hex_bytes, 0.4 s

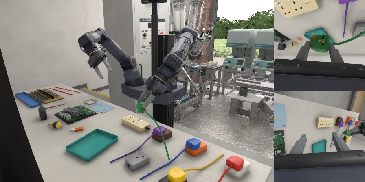R -184 255 1096, 50 80 -34, 69 -60 -39, 68. L 17 333 828, -61 78 -13, 30 8 -95, 49. Camera 502, -1 32 95, 100 3 0

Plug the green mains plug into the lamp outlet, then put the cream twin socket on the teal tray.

63C84081B4E982A71A6266843A28A2A0A66BA3BA5A
